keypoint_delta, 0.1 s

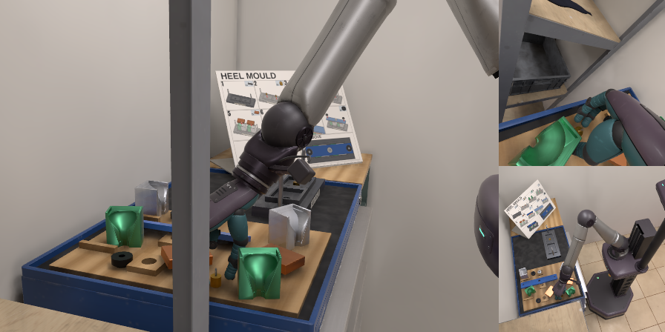R -39 328 645, 0 100 0, -93 1 -38, 26, tips 15 26 125, 24 67 125, 7 67 125, -10 40 66, -21 39 60. Base. Camera 357, 1 25 97, 100 -3 0

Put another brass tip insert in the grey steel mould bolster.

R500502500496499500504499503t500500500i500500500m500500500r500500499l500500500
